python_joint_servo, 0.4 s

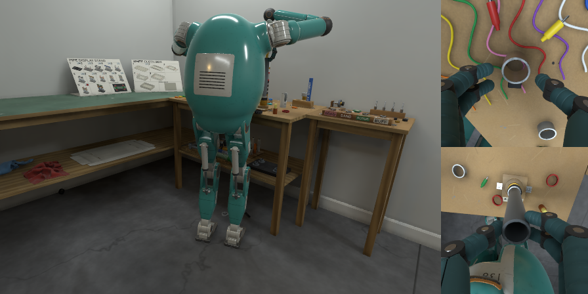R joints 94 64 -53 130 111 -101 -169, 308 -150 1083, 0 -1 -100, -21 -98 1, 23, tips 0 -20 145, 12 20 146, -12 21 146. L joints 74 53 -70 94 -100 82 8, 481 192 850, 0 1 -100, 67 -74 0, 50, tips 0 34 146, 12 -33 147, -12 -33 147. Torso joints 482. Base. Camera -1320 -392 1074, 90 28 -32, 31 -95 3
right.servo_j([1.632, 1.125, -0.930, 2.265, 1.934, -1.757, -2.942])
right.gripper.move(0.023)
right.move_thumb(0.000, -0.020, 0.145)
right.move_index(0.012, 0.020, 0.146)
right.move_middle(-0.012, 0.021, 0.146)
left.servo_j([1.286, 0.924, -1.227, 1.639, -1.750, 1.431, 0.140])
left.gripper.move(0.050)
left.move_thumb(0.000, 0.034, 0.146)
left.move_index(0.012, -0.033, 0.147)
left.move_middle(-0.012, -0.033, 0.147)
torso.move(0.482)
base.move(0.000, 0.000, 0.000)

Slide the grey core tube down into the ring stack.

right.servo_j([1.631, 1.121, -0.932, 2.251, 1.929, -1.761, -2.953])
right.gripper.move(0.008)
right.move_thumb(0.000, -0.001, 0.137)
right.move_index(0.012, 0.005, 0.141)
right.move_middle(-0.012, 0.004, 0.140)
left.gripper.move(0.051)
left.move_thumb(0.000, 0.035, 0.146)
